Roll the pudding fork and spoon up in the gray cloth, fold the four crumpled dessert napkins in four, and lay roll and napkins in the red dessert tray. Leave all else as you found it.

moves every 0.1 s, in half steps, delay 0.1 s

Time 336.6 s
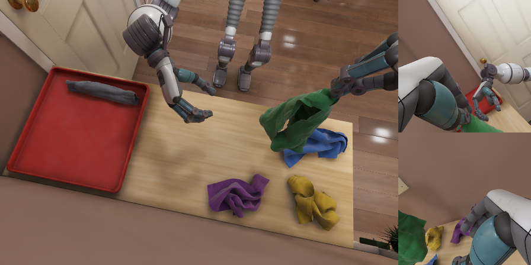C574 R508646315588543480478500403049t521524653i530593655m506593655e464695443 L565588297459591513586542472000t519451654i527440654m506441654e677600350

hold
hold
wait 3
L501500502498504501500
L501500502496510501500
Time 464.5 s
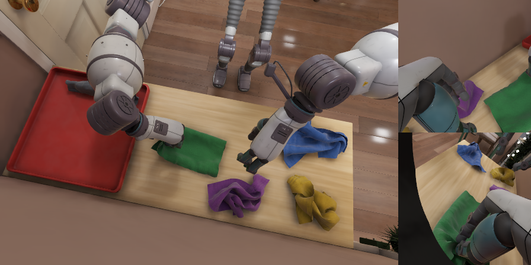C574 R478676297494600502598507483000t523548654i530566655m505557652e443650402 L538651283484599507539500592044t521474653i530410655m506410654e665591345

R502482499501500504500
R500490500
hold
R500500500
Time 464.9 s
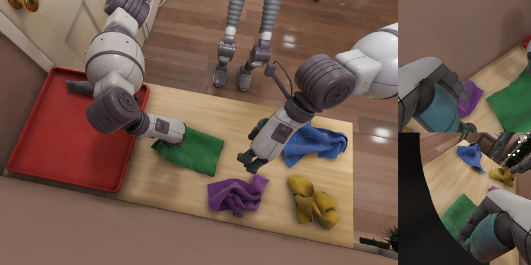C574 R479673297491600502598509483000t523548654i530566655m505557652e443648401 L538651283484599507539500592044t521474653i530410655m506410654e665591345

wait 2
R502490499500502500500
R506480498
R508470497499504503500
R510466498
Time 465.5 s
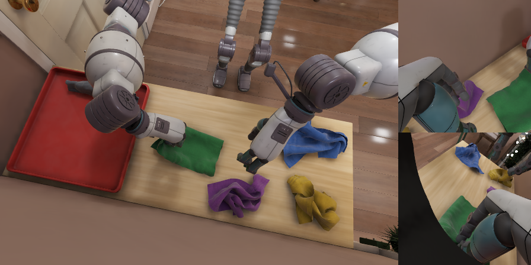C574 R479670296491600502598509482000t523548654i530566655m505557652e443648400 L538651283484599507539500592044t521474653i530410655m506410654e665591345

R510462498501504504500
R510458498
R510456498501504504500
R512454498501506502500
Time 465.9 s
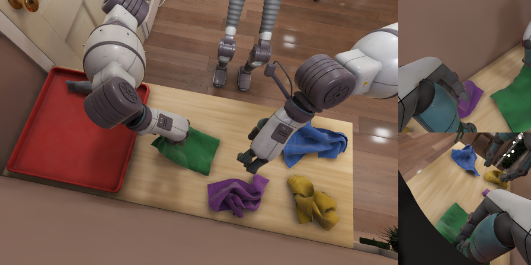C574 R481662296489599503597511479000t523548654i530566655m505557652e443645398 L538651283484599507539500592044t521474653i530410655m506410654e665591345

R514452497501506502500
R514450497501504502500
R514450497501504504500
R513450495501506504500
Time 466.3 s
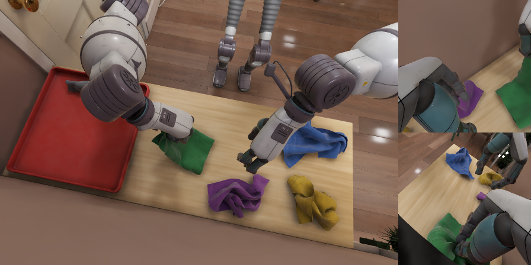C574 R484651296487599504596513475000t523548654i530566655m505557652e444640394 L538651283484599507539500592044t521474653i530410655m506410654e665591345

R511448496501506504500e500470483
R512450498501506504500e490460489
R510450498501508504500e484452491
R510452498501508504500e490460491
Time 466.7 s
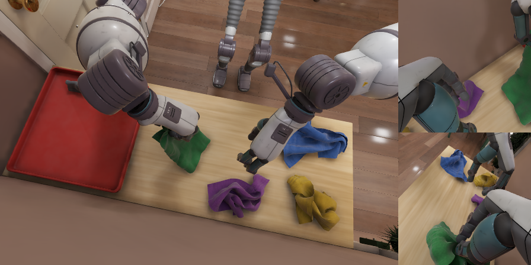C574 R486642295485599505595516472000t523548654i530566655m505557652e443635392 L538651283484599507539500592044t521474653i530410655m506410654e665592345

R509456497501508502500e500470487
R509460497499506503500
R508464497499508504500
R508468497501508504500
